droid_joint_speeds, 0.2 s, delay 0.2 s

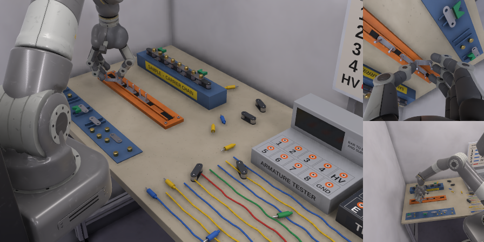R joints -23 44 14 87 -20 50 -95, 599 376 895, 7 15 -99, -49 87 10, 39, tips 0 -30 175, 30 25 177, 0 33 179, -30 25 177. Torso joints 748. Camera -289 -621 1557, 65 52 -55, 61 -79 -3

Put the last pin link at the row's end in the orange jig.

[0.10, -0.30, -0.35, 0.52, 0.23, -0.33, 0.84, 0.84, 0.000, 0.000, 0.000, 0.000, 0.000, 0.000, 0.000, 0.000, 0.000, 0.000, 0.000, 0.000, 0.000]
